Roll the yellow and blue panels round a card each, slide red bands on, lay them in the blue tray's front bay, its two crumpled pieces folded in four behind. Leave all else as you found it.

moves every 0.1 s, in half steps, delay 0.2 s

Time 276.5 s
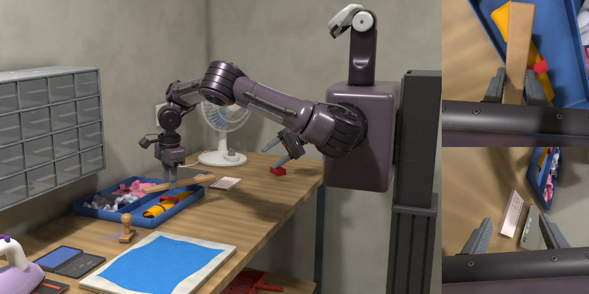C514 R543624688418550473452413484066e662621682 L465627620497600504449495586027e505539554

L543500504500534500500e506486499
L543500504500532500500
L543502506500532500500
L543502506502532498500
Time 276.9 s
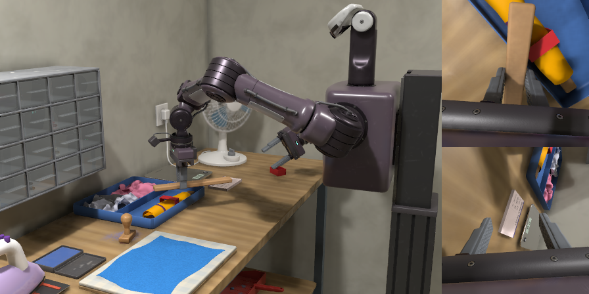C514 R543624688418550473452413484066e662621682 L474627622498600505473495596027e506536553

L543500506502534498500
L541500507500534500500
L543500506500532500500
L543500506500532500500
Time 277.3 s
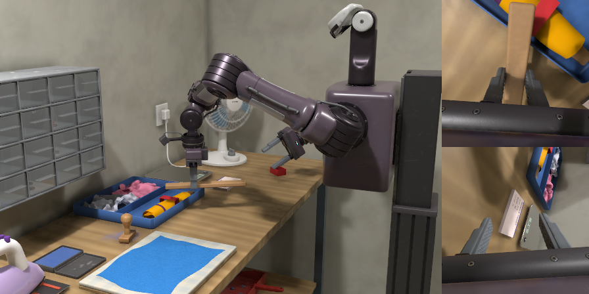C514 R543624688418550473452413485066e662621682 L483628624500600505498495600027e507534552

L543502504500532500500
L543502504500532500500
L543500506500534500500e509488509
L541500507500532500500e509488511
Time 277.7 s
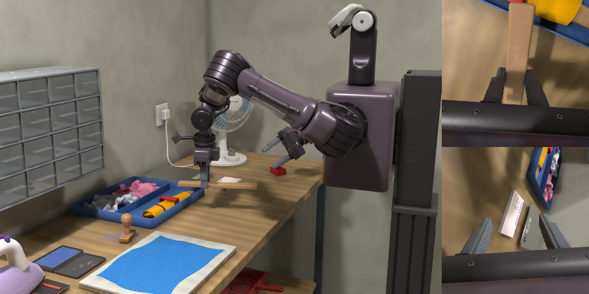C514 R543624688418550473452413485066e662621682 L492628626501600505522495597027e508533553

L537500505500528498500e505492510
L526500504502520498500
L516500501500512500500
L508500497500506500500
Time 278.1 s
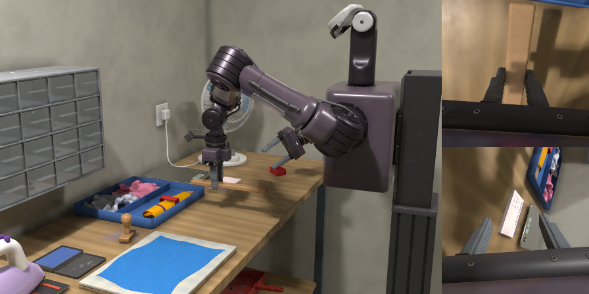C514 R543624688418550473452413484066e662621682 L501628628503600504544495590027e509531555

L504498498
hold
hold
hold
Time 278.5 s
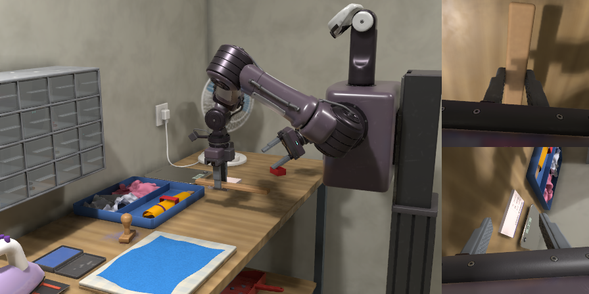C514 R543624688418550473452413484066e662621682 L502629628503600504548495588027e509530555

B500505500
B500514500
B500525500
B500534500
B500543500
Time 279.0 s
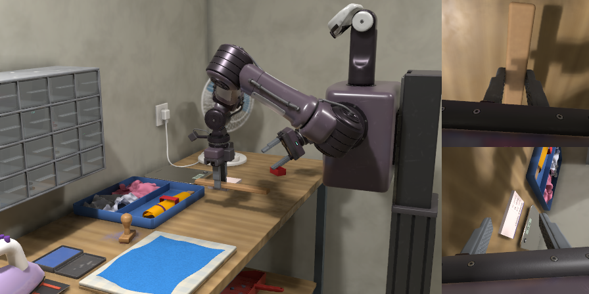C514 R542625686418550473453413485066e660621677 L501629625503600504547495588027e507530550

B500550500
B500557500
B500561501
B500564501
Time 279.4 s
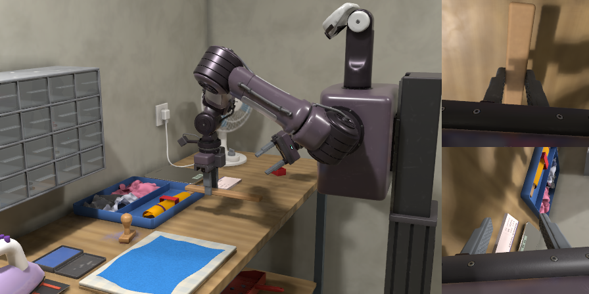C514 R534624666418550473452413484066e651621657 L493629606503600504547495588027e498530530

B500567500
B500567500
B500566500
B500564500
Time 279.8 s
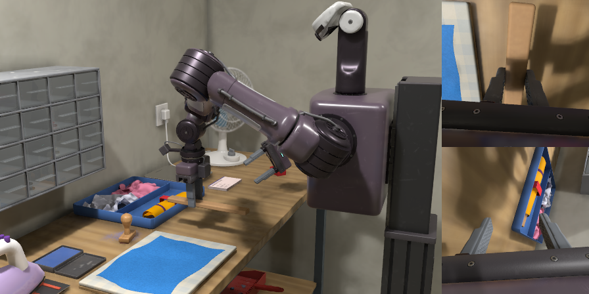C514 R523624640418550473452413484066e640621630 L481629579503600504547495588027e487530503

B500560500
B500554500
B500547500
B500540500
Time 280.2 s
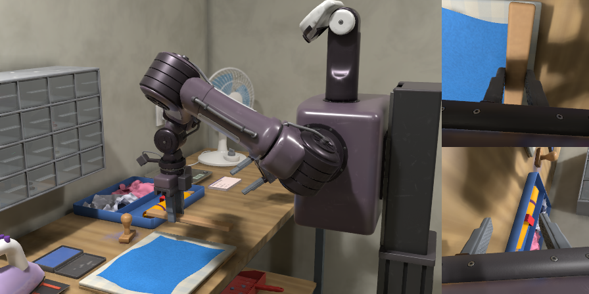C514 R512624614418550473452413484066e629621606 L471629554503600505547495588027e477530479

B500532500
B500522500
B500512500
hold
